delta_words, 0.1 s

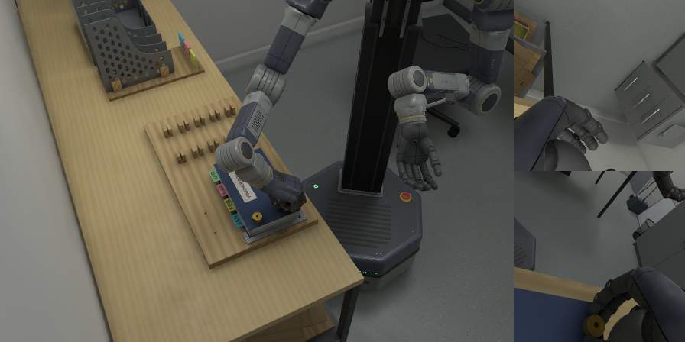R 37 1002 762, 0 100 0, 100 0 2, 21, tips 15 30 124, 23 66 125, 6 64 126, -9 40 66, -22 39 59. L 371 864 722, 16 -1 -99, 6 -100 3, 30, tips 15 -24 124, 21 -69 126, 4 -69 125, -13 -70 122, -28 -72 109. Base. Camera 1843, -3 75 66, 100 3 0

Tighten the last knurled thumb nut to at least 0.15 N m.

R away 1 cw 21 close 16t501508497i500495499m500497497r500500497l501500498 L right 0 tipaway 0 open 1t500500500i500500500m500500500r500500500l500500500 B500500500
